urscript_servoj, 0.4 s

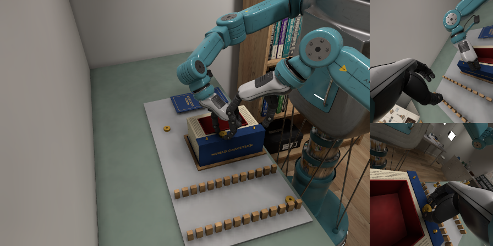R joints 83 0 -84 49 113 -79 -80, 479 53 129, 0 0 -100, -56 83 0, 23, tips 15 29 125, 24 71 125, 7 64 126. L joints 82 57 -54 115 76 -83 28, 482 229 311, 0 0 -100, -90 43 0, 46, tips 15 -16 124, 24 -77 125, 7 -77 125. Torso joints 359. Base. Camera 756 698 748, -18 -75 -64, -96 28 -5
servoj([1.4436, 0.0074, -1.4617, 0.8616, 1.9759, -1.3775, -1.4034]) # right
rq_move(193) # right
set_thumb([0.015, 0.029, 0.125]) # right
set_index([0.024, 0.071, 0.125]) # right
set_middle([0.007, 0.064, 0.126]) # right
servoj([1.4267, 0.9980, -0.9348, 2.0112, 1.3274, -1.4531, 0.4922]) # left
rq_move(133) # left
set_thumb([0.015, -0.016, 0.124]) # left
set_index([0.024, -0.077, 0.125]) # left
set_middle([0.007, -0.077, 0.125]) # left
set_torso([0.359])
set_base([0.000, 0.000, 0.0000])

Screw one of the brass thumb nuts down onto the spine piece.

servoj([1.4552, 0.1042, -1.5126, 1.0428, 1.9685, -1.2107, -1.1869]) # right
rq_move(250) # right
set_thumb([0.017, 0.047, 0.118]) # right
set_index([0.023, 0.062, 0.123]) # right
set_middle([0.006, 0.054, 0.122]) # right
servoj([1.4271, 0.9984, -0.9343, 2.0134, 1.3277, -1.4540, 0.4942]) # left
rq_move(134) # left
set_thumb([0.015, -0.017, 0.124]) # left
